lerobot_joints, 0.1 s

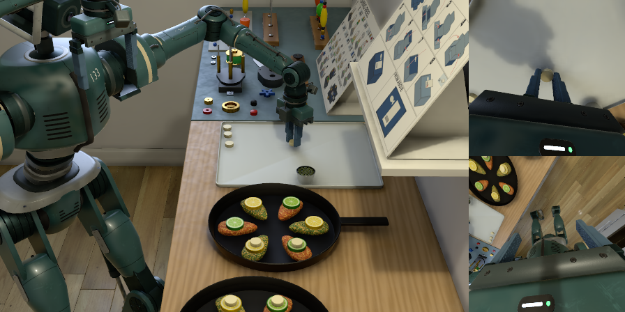R joints 159 15 -117 76 -27 105 -126, 346 -67 475, 0 0 -100, 0 -100 0, 110. L joints 39 96 -56 93 94 -72 74, 336 570 32, 1 0 -100, 97 -23 1, 23. Torso joints 392. Base. Camera 1304 -783 1014, -56 63 -53, 75 66 -1
{"right_j1.pos": 158.5, "right_j2.pos": 14.7, "right_j3.pos": -116.7, "right_j4.pos": 76.0, "right_j5.pos": -26.7, "right_j6.pos": 105.3, "right_j7.pos": -126.4, "right_grip.pos": 100, "left_j1.pos": 38.9, "left_j2.pos": 96.1, "left_j3.pos": -56.0, "left_j4.pos": 92.7, "left_j5.pos": 94.4, "left_j6.pos": -72.5, "left_j7.pos": 74.2, "left_grip.pos": 21, "t1.pos": 391.9, "forward.pos": 0.0, "left.pos": 0.0, "turn_left.pos": 0.0}

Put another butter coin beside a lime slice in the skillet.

{"right_j1.pos": 158.5, "right_j2.pos": 14.7, "right_j3.pos": -116.7, "right_j4.pos": 75.9, "right_j5.pos": -26.7, "right_j6.pos": 105.3, "right_j7.pos": -126.4, "right_grip.pos": 100, "left_j1.pos": 40.2, "left_j2.pos": 95.8, "left_j3.pos": -53.5, "left_j4.pos": 96.7, "left_j5.pos": 93.2, "left_j6.pos": -75.9, "left_j7.pos": 78.8, "left_grip.pos": 20, "t1.pos": 391.9, "forward.pos": -0.2, "left.pos": 0.1, "turn_left.pos": 0.0}
